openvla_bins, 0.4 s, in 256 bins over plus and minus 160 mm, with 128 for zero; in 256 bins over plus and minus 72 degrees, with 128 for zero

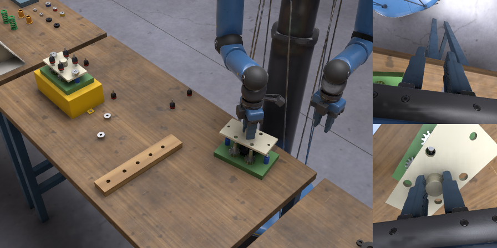R 206 27 1574, 1 73 68, 22 66 -71, 25. L 456 3 1604, 0 73 68, 72 47 -51, 30. Base. Camera 1215, 0 -73 -68

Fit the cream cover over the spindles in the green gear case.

128 138 137 128 128 128 1 128 128 128 128 128 128 82 128 128 128
